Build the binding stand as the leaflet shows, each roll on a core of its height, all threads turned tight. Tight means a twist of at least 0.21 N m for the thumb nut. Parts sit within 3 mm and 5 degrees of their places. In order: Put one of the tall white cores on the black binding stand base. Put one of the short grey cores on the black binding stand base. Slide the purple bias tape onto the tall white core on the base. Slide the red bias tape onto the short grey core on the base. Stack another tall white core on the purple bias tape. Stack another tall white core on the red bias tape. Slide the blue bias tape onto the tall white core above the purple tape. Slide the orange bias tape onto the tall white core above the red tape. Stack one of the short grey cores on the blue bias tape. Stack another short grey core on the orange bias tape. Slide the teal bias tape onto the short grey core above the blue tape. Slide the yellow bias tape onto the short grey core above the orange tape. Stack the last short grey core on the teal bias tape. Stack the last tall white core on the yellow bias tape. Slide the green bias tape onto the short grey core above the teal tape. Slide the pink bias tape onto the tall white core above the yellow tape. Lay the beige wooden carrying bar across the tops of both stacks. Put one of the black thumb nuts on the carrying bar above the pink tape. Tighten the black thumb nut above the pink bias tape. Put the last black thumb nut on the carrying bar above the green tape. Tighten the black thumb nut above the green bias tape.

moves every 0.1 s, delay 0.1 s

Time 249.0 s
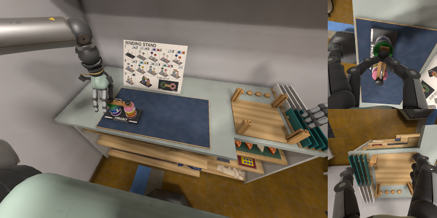C550 R644590309500600501402500520126t500425645i523574647m500574647r477574647e628503237 L429615363500600500519500598010t500514644i523411639m500487645r477407637e386524306 E512550

hold
Lt500483492i500502501m500527487r500504502
L498509499500504500500t500482492i500502501m500528486r500503502
L498509499500514500500t500481491i500503502m500529485r500503501
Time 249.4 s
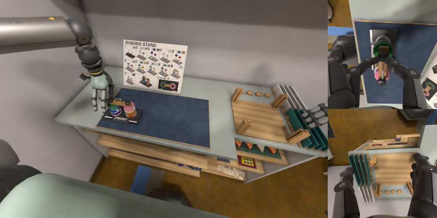C550 R644590309500600501402500520126t500425645i523574647m500574647r477574647e628503237 L429615363500600500523500597010t500514644i523414641m500487645r477413641e386524306 E512550

L498509500500525500500t500480491m500530484r500503501
L499509500500530500500t500479490i500503501m500531483r500502501
L499509500500529500500i500502501m500532483r500502501
L499509500500519500500t500478489i500502501m500534481
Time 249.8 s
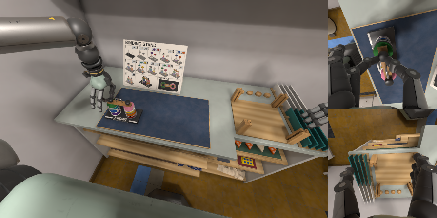C550 R644590309500600501402500520126t500425645i523574647m500574647r477574647e628503237 L429615363500600500551500586010t500514644i523417643m500487645r477417642e387524306 E512550

L498509500500508500500
Lt500477488i500502501m500536479r500502501
Lt500476488i500503501m500537478r500503502
Lt500477488i500502501r500502501
L498505500t500488494i500495498m500523488r500495498
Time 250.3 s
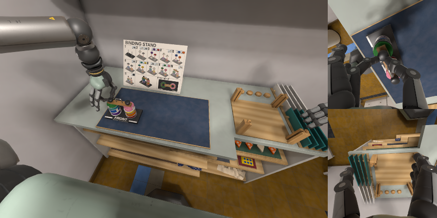C550 R644590309500600501402500520126t500425645i523574647m500574647r477574647e628503237 L429614363500600500563500577010t500514644i523421644m500486645r477420644e387523306 E512550

L498501500t500512501i500487492m500495500r500486492
L498499500t500524502i500481487m500473502r500482488
L499497500t500528502i500482487m500468501r500484488
L499495499t500527500r500489491
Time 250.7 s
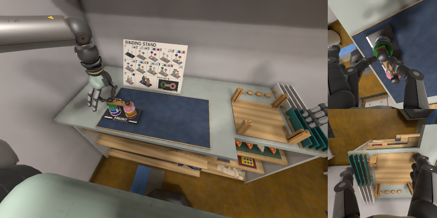C550 R644590309500600500402500520126t500425645i523574647m500574647r477574647e629503236 L429614362500600500564500577036t500526645i523406635m500473647r477406636e387523304 E512550

L500493497t500514499i500496497m500490499
L500491491i500499499r500497498e499494496
L501489484
L503484474
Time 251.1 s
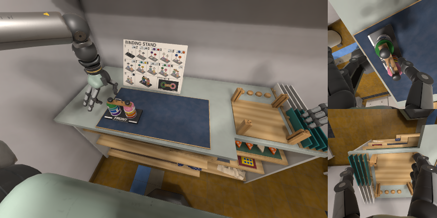C550 R644590308500600501402500520126t500425645i523574647m500574647r477574647e629503235 L429611360500600500564500576070t500545645i523398630m500457646r477397628e386522303 E512550

L504481465
L503479461e486496481
L503478459e488489478
L504481457e489491479
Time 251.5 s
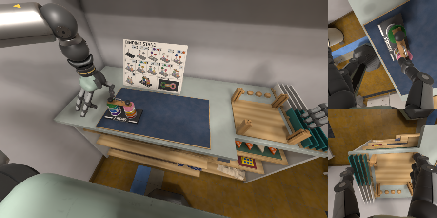C550 R644590308500600501402500520126t500425645i523574647m500574647r477574647e629503235 L431602345500600501565500576071t500545645i523398629m500457646r477397629e380520295 E512550

L505486456e489495480
L504492458e490496481
L504495462e492497484
L503498471e494499489
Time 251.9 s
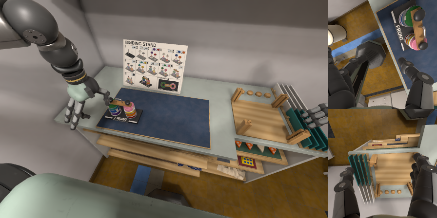C550 R644590309500600501402500520126t500425645i523574647m500574647r477574647e629503236 L433597327500600501565499576071t500545645i523398629m500457646r477397629e374518285 E512550

L501500481e497500494
L501500490
hold
hold
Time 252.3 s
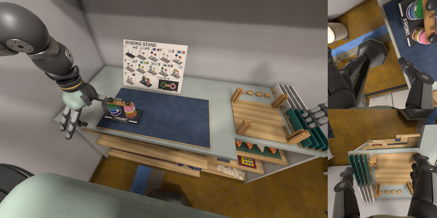C550 R645590309500600501402500520126t500425645i523574647m500574647r477574647e629503236 L434597320500600500564500576071t500545645i523398629m500457646r477397629e372518281 E512550

hold
hold
hold
hold
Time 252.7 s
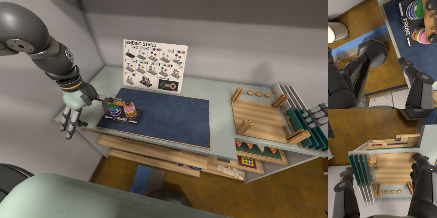C550 R645590309500600501402500520126t500425645i523574647m500574647r477574647e629503236 L434597320500600500565500576071t500545645i523398629m500457646r477397629e372518282 E512550

hold
hold
hold
hold
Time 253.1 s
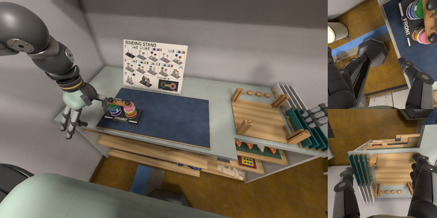C550 R645590309500600501402500520126t500425645i523574647m500574647r477574647e629503236 L434597320500600500565500576071t500545645i523398629m500457646r477397629e372518282 E512550

done
